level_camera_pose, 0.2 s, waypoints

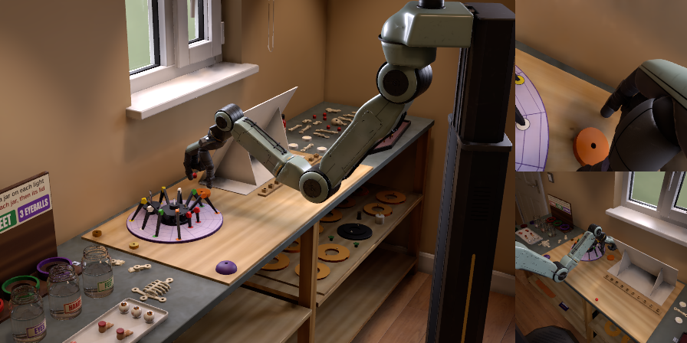R -180 904 2183, 0 100 -1, -70 1 71, 48, tips 19 10 149, 19 102 150, 7 53 89, -13 48 79. Base. Camera 979, 0 37 93, 100 -1 0
R455726796500600499430501571048t500500500i500500500m500500500r500500500 B500500500

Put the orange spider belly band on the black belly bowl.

R455729800500600499432501573049i499500500
